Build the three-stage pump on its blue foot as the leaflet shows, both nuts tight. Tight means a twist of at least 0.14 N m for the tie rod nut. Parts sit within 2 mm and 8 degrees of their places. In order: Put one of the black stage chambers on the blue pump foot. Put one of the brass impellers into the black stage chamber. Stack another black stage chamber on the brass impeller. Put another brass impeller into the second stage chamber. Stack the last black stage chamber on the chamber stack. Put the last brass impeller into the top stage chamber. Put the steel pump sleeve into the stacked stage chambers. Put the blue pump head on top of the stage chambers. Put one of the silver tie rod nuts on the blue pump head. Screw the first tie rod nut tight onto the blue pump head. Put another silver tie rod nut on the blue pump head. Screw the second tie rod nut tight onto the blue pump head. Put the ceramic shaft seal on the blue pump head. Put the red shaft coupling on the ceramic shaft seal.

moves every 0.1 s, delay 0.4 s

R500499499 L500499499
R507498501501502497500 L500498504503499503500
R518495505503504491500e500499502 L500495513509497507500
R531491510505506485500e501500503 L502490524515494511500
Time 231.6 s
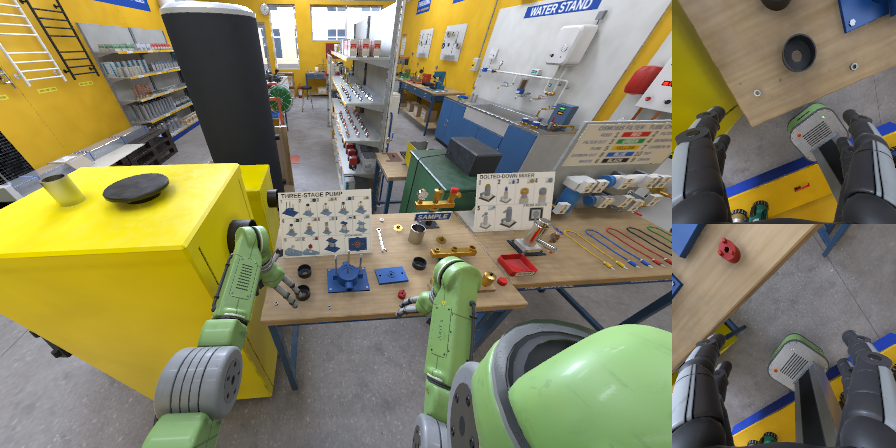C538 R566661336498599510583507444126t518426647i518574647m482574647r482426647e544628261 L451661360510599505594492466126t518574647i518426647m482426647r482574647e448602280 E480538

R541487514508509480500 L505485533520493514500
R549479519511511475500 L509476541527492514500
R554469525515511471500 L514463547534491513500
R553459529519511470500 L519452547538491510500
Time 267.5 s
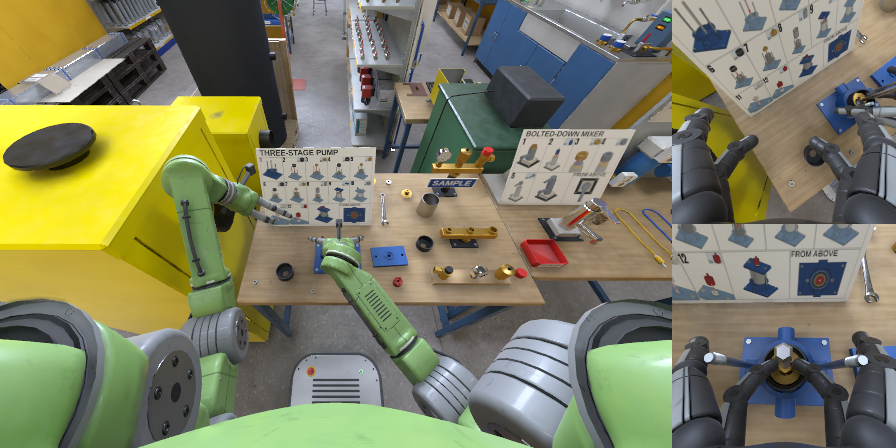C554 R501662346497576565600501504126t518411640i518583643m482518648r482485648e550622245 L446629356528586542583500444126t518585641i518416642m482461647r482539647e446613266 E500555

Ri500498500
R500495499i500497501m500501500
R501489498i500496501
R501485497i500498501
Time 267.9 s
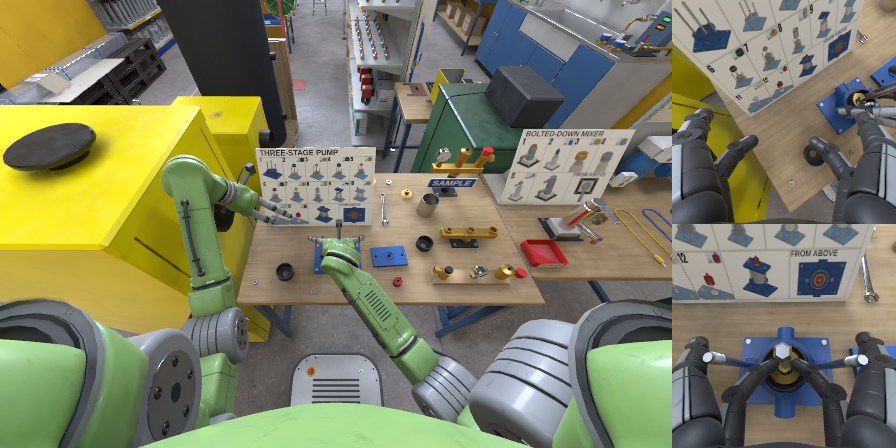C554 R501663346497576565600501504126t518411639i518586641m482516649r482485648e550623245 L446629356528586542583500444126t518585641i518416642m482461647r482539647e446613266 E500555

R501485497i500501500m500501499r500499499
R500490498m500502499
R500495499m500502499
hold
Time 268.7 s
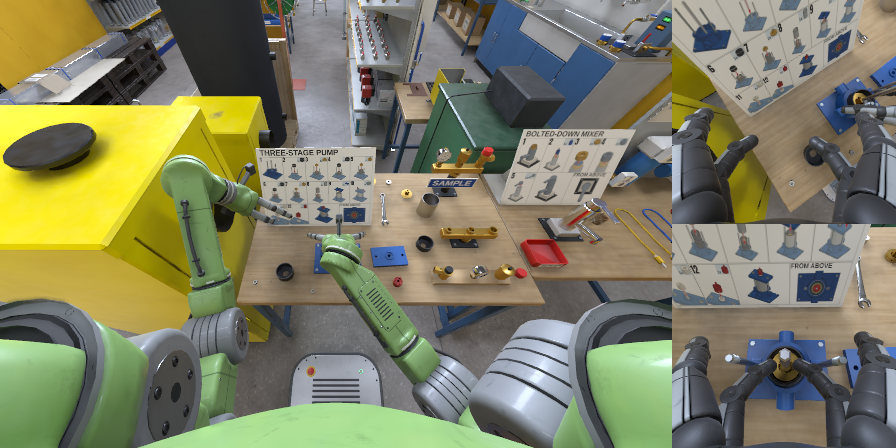C554 R501656345497576565600501504126t518411640i518584642m482518647r482483647e550622245 L446629356528586542583500444126t518585641i518416642m482461647r482539647e446613266 E500555

R527488463499498500500t500519501i500486501
R538497472499508500500t500516500i500488500
R546506485499518500500t500517500i500489500
R551509494500522499500t500513500i500488500
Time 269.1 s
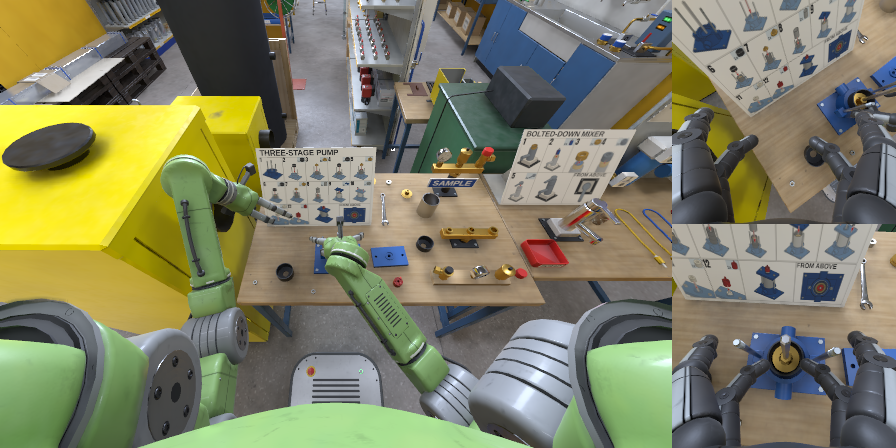C554 R502653340491576564599500514126t518425645i518574646m482533648r482469648e554621240 L447629356529586541583500444126t518585641i518416642m482461647r482539647e446613265 E500555

R552509499501522499500t500504500i500488500
R553510504501521499500t500501500i500495500
R553509511501520499500t500501500i500495500
R552509520501520499500i500497500
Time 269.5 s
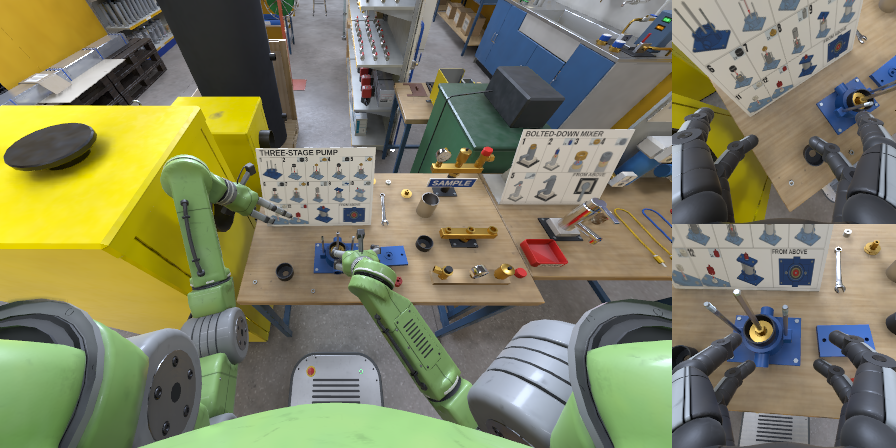C554 R517652330497577564600501504092t518448647i518557647m482544646r482456646e563617228 L446628356528586542583500444126t518585641i518416642m482461647r482539647e446613266 E500555

R549508529502519499500t500502500i500493500m500494500r500506500
R547507536501518499500i500498500m500500501r500500501
R546507539501517499500m500501500r500499500
R545507539501516499500
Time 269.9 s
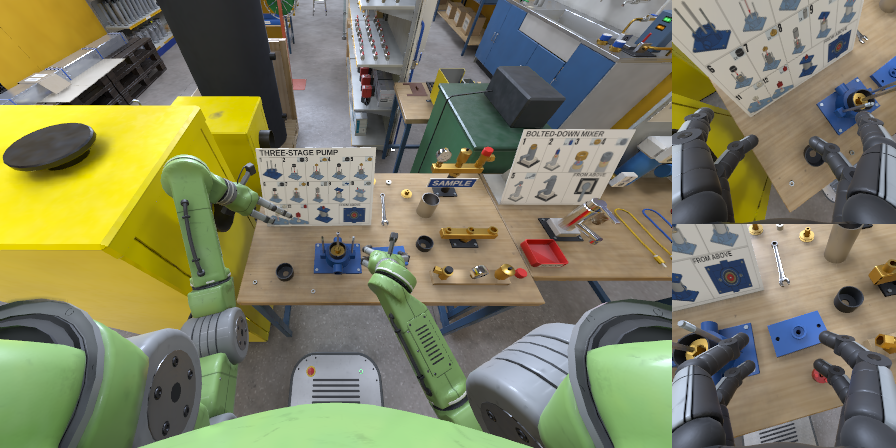C554 R540656331516576562597501474077t518454647i518547647m482544646r482456646e560618222 L446629356528586542583500444126t518585641i518416642m482461647r482539647e446613266 E500555

R544507536500515499500
R542505528500514499500
R538505518501513500500
R527509506501510500500
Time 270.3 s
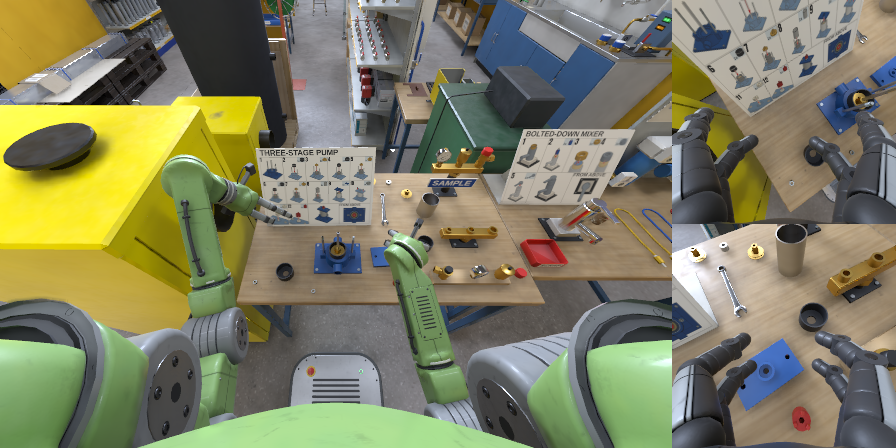C554 R561659346532576557587500450071t518456647i518543647m482542647r482457647e552623235 L446629356528586542583500444126t518585641i518416642m482461647r482539647e446613266 E500555

R515511498501506500500
R506508496
hold
R501500499500500499500
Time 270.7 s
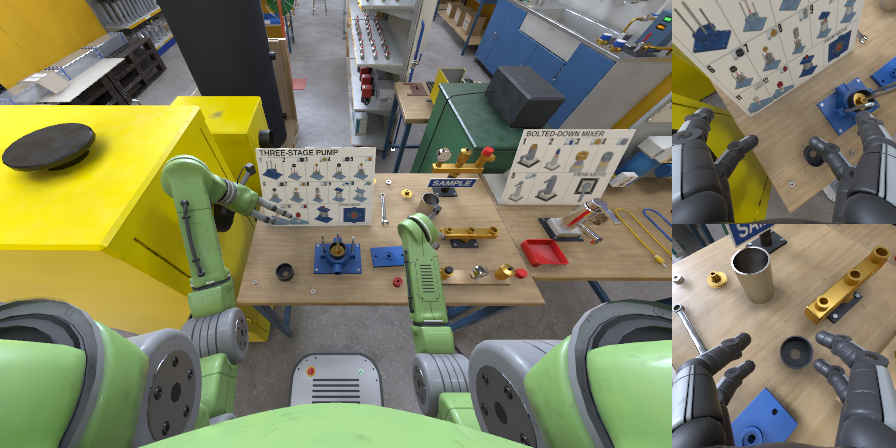C554 R578663358544576549574500433072t518456647i518543647m482544647r482456647e550624251 L446629356528586542583500444126t518585641i518416642m482461647r482539647e446613265 E500555

hold
hold
R500499499
hold
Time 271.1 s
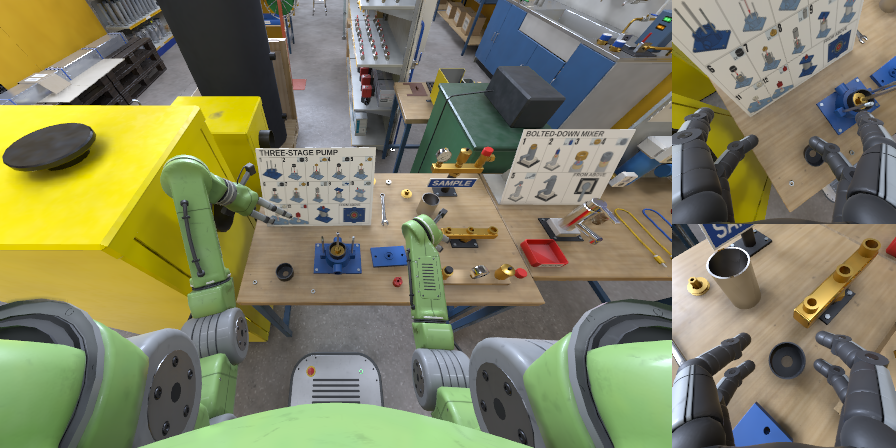C554 R582666358546576547571501429072t518456647i518543647m482544646r482456647e550625252 L446629356528586542583500444126t518585641i518416642m482461647r482539647e446613265 E500555

hold
R501508498502500498500
R503517498504500496500
R503519498504500497500
R501517499
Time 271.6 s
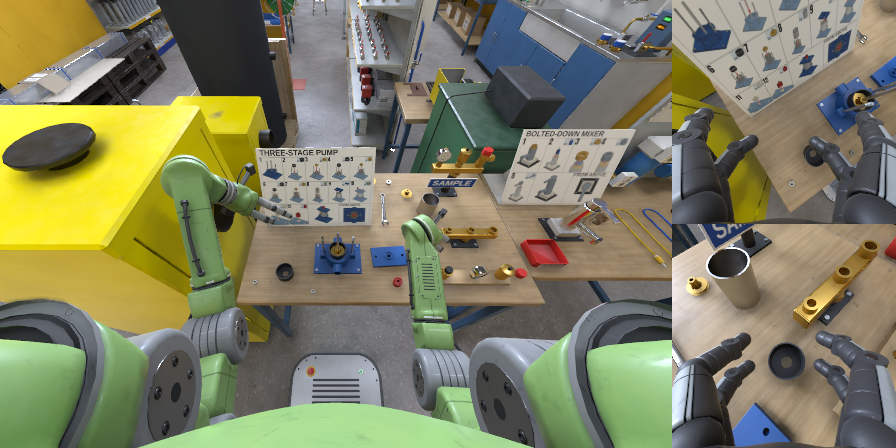C554 R583666358546575547571500429072t518456647i518543647m482544646r482456647e550625252 L446629356528586542583500444126t518585641i518416642m482461647r482539647e446613265 E500555

R500515499501500499500
R500513499
R500508499
hold
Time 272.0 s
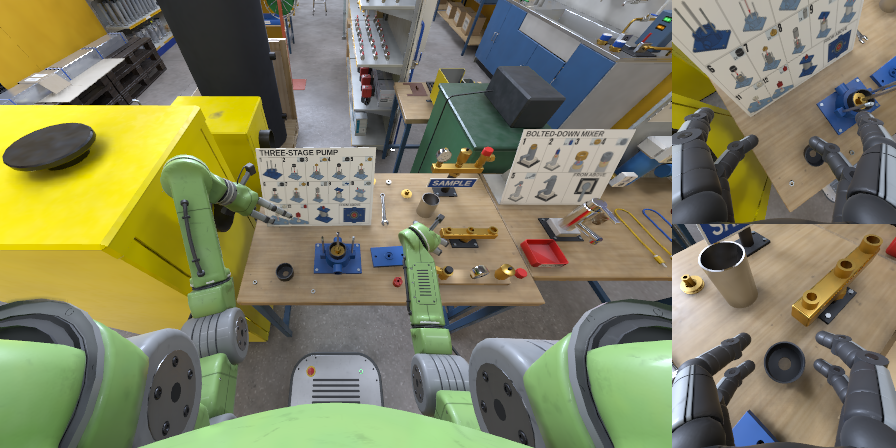C554 R584672358549572549571500429072t518456647i518543647m482544646r482456647e550627249 L446629356528586542583500444126t518585641i518416642m482461647r482539647e446613265 E500555

hold
hold
Rt500489500i500512499m500489500r500511500
Rt500491501i500512500
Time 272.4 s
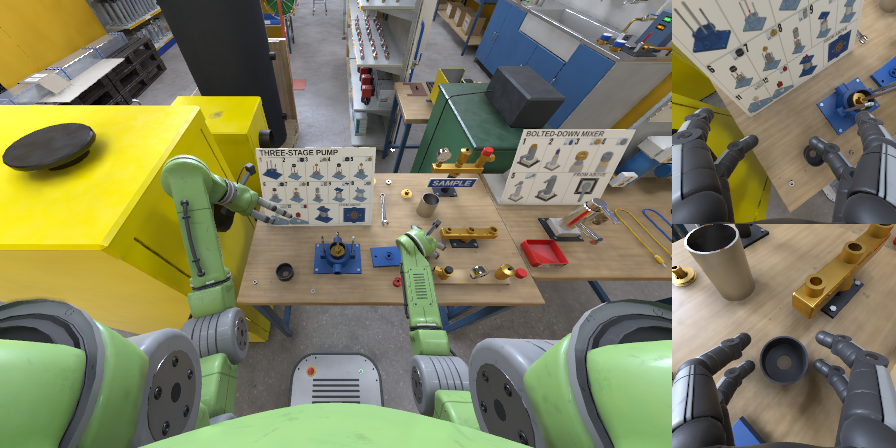C554 R584677358550571550571500429072t518456647i518543647m482544646r482456647e550629249 L446629356528586542583500444126t518585641i518416642m482461647r482539647e446613265 E500555

Rt500490500i500513499r500510500
Rt500492500i500510499
Rt500492500i500508499m500496500r500504500
Rt500493500i500506500m500494500r500506500
Rt500494500i500505500m500493500r500508499
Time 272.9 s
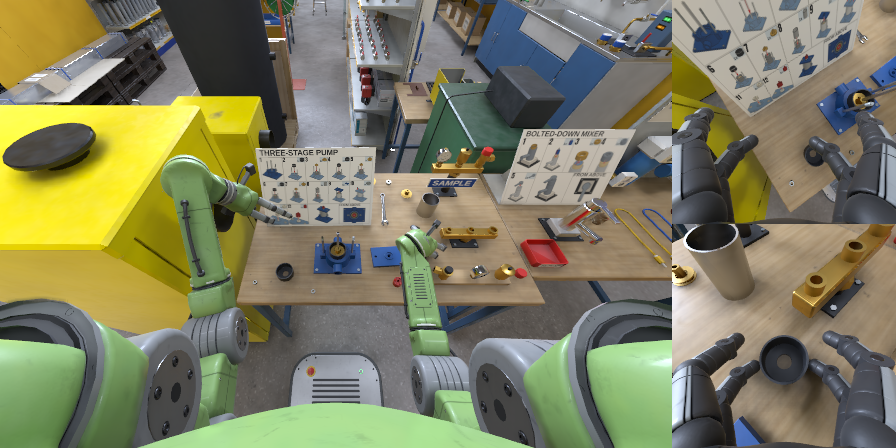C554 R584677358550571550571500429090t518447647i518553647m482536647r482464647e550629249 L446629356528586542583500444126t518585641i518416642m482461647r482539647e446613265 E500555

Rt500494500i500505500m500491499r500509499
Rt500494500i500505500m500490499r500510498
Rt500494499i500505500m500489498r500511498
hold
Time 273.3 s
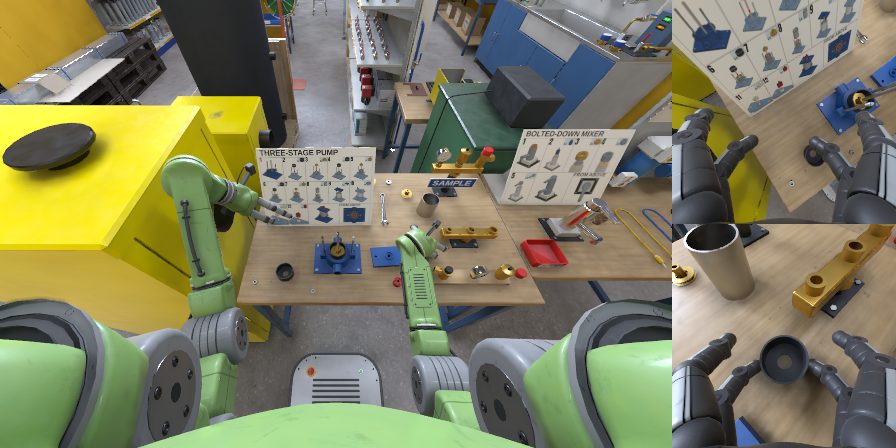C554 R584677358550571550571500429108t518438647i518562646m482534647r482466647e550629249 L446629356528586542583500444126t518585641i518416642m482461647r482539647e446613265 E500555

hold
R500487499
R499473500500498500500
R493464503500491500500
R485461506501485500500
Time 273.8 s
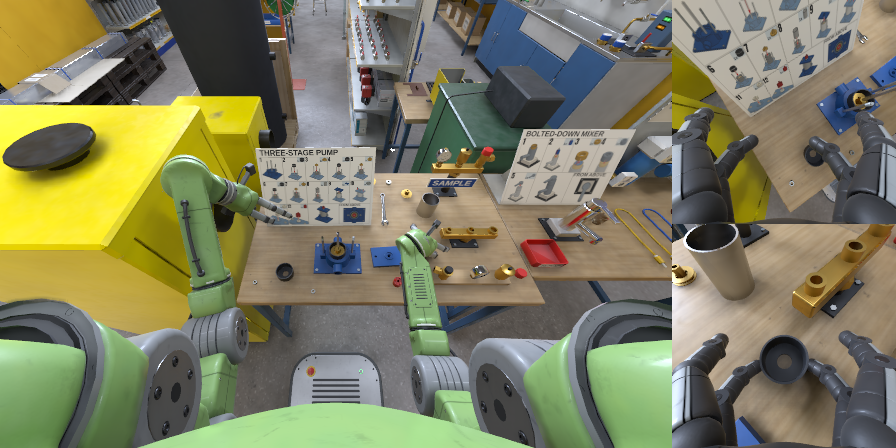C554 R584677358550571550571500429124t518430646i518569646m482534647r482466647e550629249 L446629356528586542583500444126t518585641i518416642m482461647r482539647e446613265 E500555

R472465507501485500500
R460472505500488500500
R454476500500489500500
R453477493500489500500
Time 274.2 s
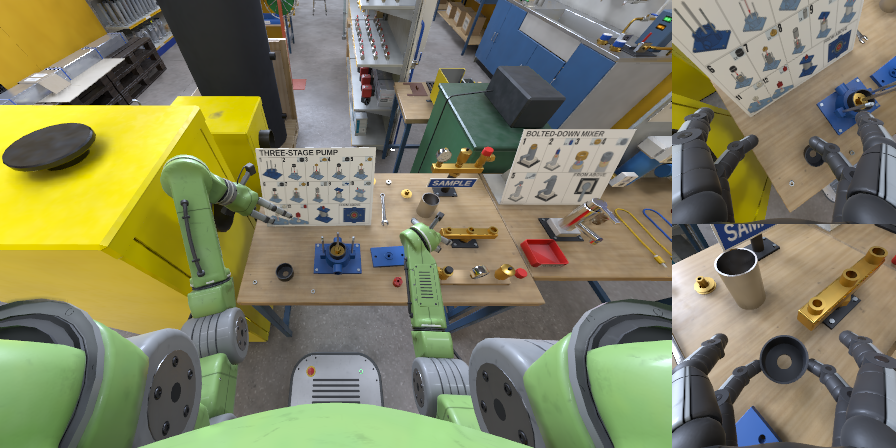C554 R581666359545571554577500436124t518429646i518570646m482534647r482466647e550627248 L446629356528586542583500444126t518585641i518416642m482461647r482539647e446613265 E500555

R453477487500490500500
R454477484500490500500
R455477483500489501500
R456477483500489501500
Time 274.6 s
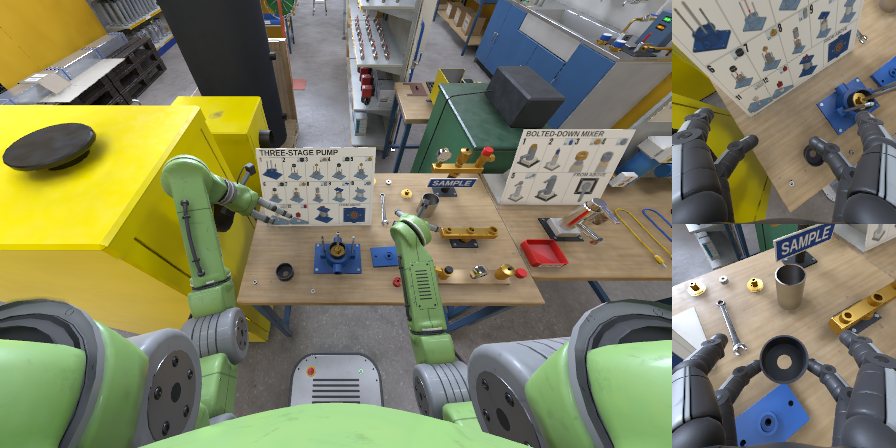C554 R564654360535570562588500452124t518429646i518570646m482534647r482466647e550624246 L446629356528586542583500444126t518585641i518416642m482461647r482539647e446613265 E500555

R457477484500490500500
R457477486500490500500
R457477488500489501500
R456477489500489501500e496499509
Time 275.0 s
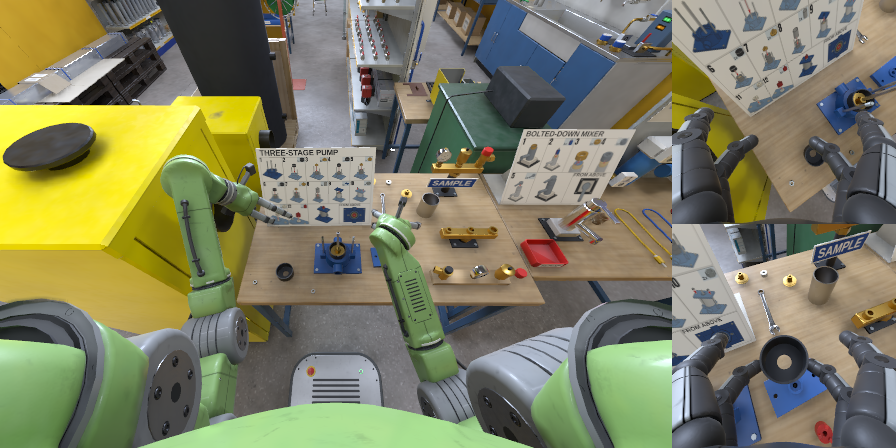C554 R544644354524570567594500466124t518429646i518570646m482534647r482466647e551621242 L446629356528586542583500444126t518585641i518416642m482461647r482539647e446613266 E500555

R456477490500490500500e492500513
R456478491499490500500e490497514
R458483492499490500500e490495512
R463492492500491501500e492497508
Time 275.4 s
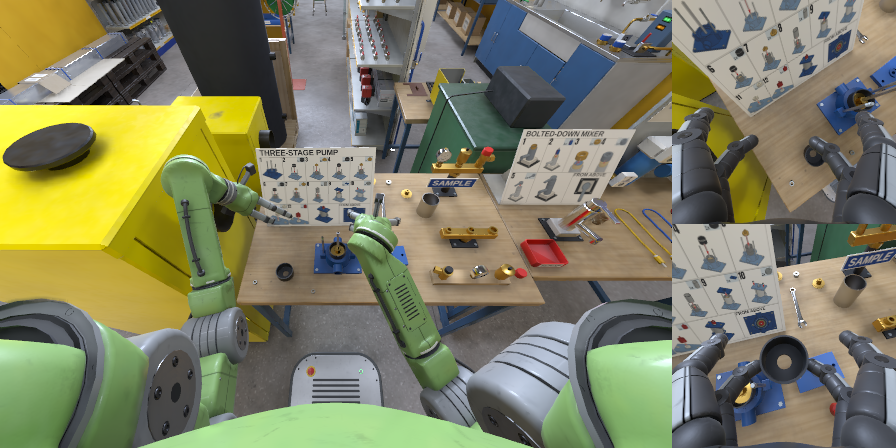C554 R525634348514570570598500481124t518429646i518570646m482534647r482466647e552619242 L446629356528586542583500444126t518585641i518416642m482461647r482539647e446613266 E500555

R476504494500494501500e497501502
R489513497e501504498
R498511499e502504497
R501504499500499500500e501502498
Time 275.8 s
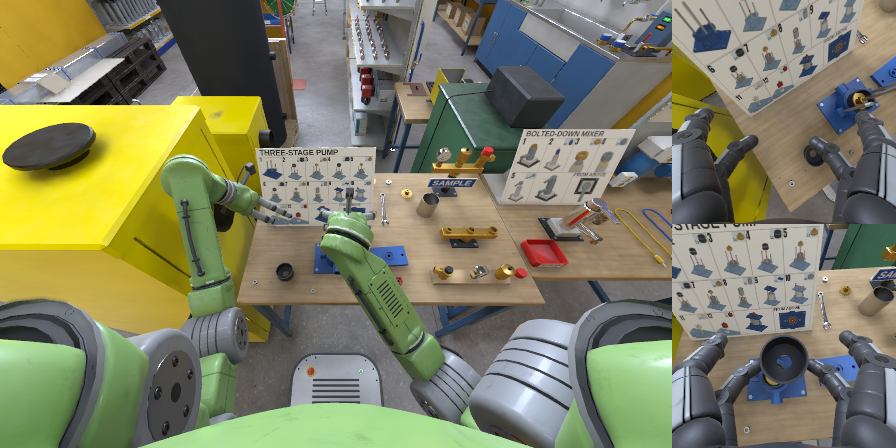C554 R506626344504570571600499496124t518429646i518570646m482534647r482466647e549618247 L447629356528586542583500444126t518585641i518416642m482461647r482539647e446613266 E500555

Re500501499
hold
R500499499
hold
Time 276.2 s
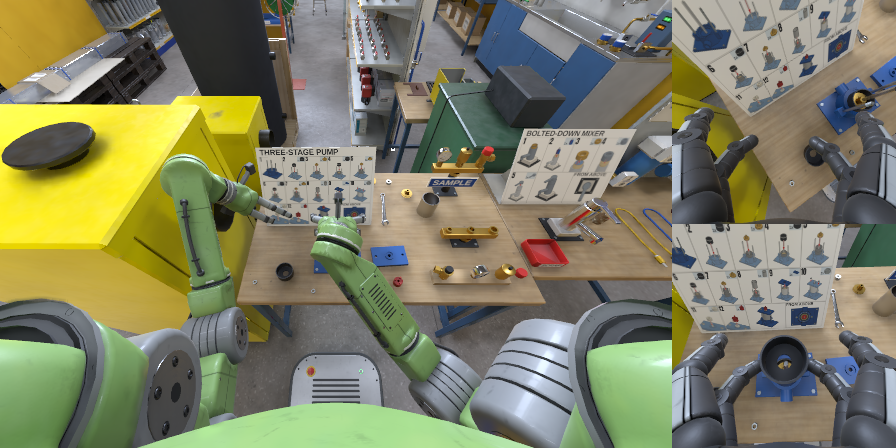C554 R501629344501570571600500500124t518429646i518570646m482534647r482466647e548618248 L446628356528586542583500444126t518585641i518416642m482461647r482539647e446613266 E500555

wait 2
R501511499501500501500
R501523498502500501500
R501531498
R501534499
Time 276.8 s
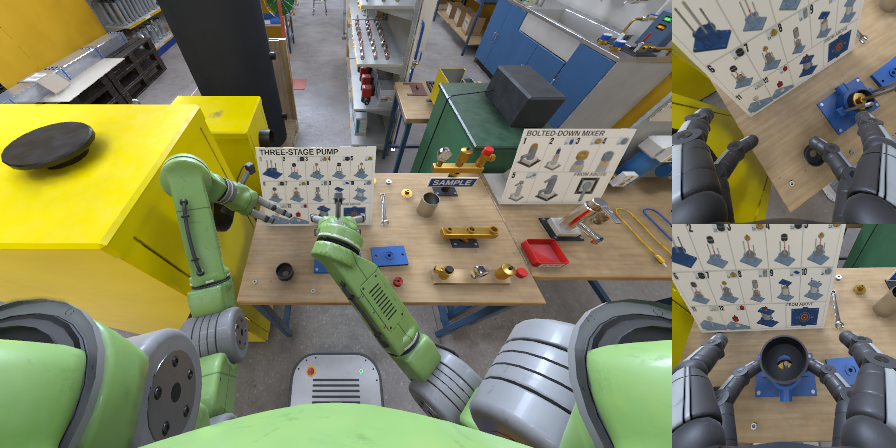C554 R501629344500570571600499500124t518429646i518570646m482534647r482466647e548618247 L447628356528586542583500444126t518585641i518416642m482461647r482539647e446612266 E500555

R501536499
R500535499
R500531499
R500524499
